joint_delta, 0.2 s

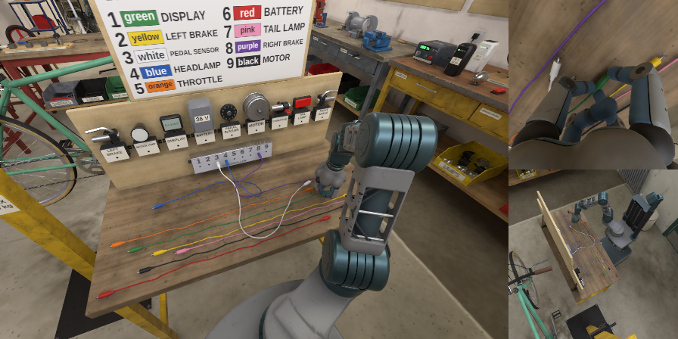R joints 77 -38 12 121 -2 40 151, 381 -374 25, 11 -5 -99, -98 14 -12, 3, tips 0 -9 156, 45 0 157, 0 13 157, 23 0 98. Torso joints 494. Base. Head -27 43. Camera 13 124 671, 64 -33 -69, -46 -89 0

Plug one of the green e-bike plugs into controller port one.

R488479463527548489499497t500502499i499500500m500496498r500500500 E501500
